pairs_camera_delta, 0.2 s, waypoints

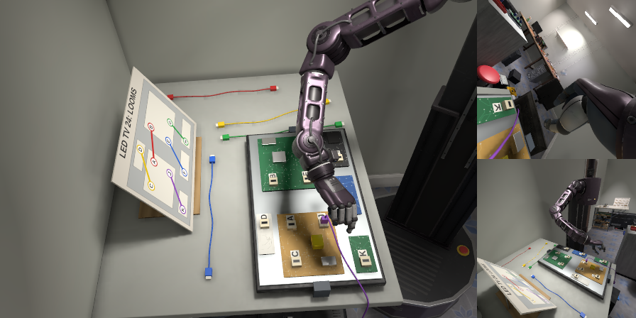R 239 152 965, 9 94 34, 54 24 -81, 18, tips 13 18 104, 13 61 105, 5 37 63, -8 34 56, -18 33 50. Base. Camera 1040, -6 -62 -78

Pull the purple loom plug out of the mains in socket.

position x=+0 y=+2 z=+10 rotation rx=+1.3 ry=-9.7 rz=-3.0 thumb thumb_x=+0 thumb_y=+0 thumb_z=+0 index index_x=+0 index_y=+0 index_z=+0 middle middle_x=+0 middle_y=+0 middle_z=+0 ring ring_x=+0 ring_y=+0 ring_z=+0 little little_x=+0 little_y=+0 little_z=+1 | base forward=+0 left=+0 turn_left=+0.0
